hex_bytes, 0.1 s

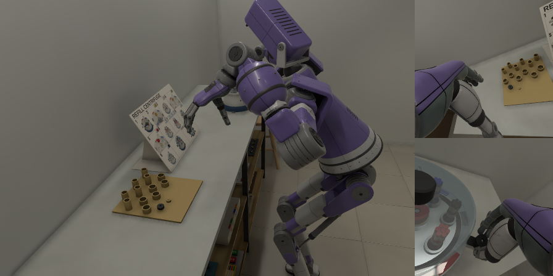R 221 588 1946, 0 100 0, -57 0 82, 25, tips 15 25 124, 24 65 125, 6 66 125, -10 43 56. L -26 391 865, 0 100 0, 99 0 11, 96, tips 15 12 123, 21 -106 124, 4 -106 125, -13 -107 122. Base. Camera 731, -3 45 89, 100 7 0

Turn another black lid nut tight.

800800800800800800B437FF821800800800800800800800800800826800800800800800800000800800800800800800800800800800800800800800800
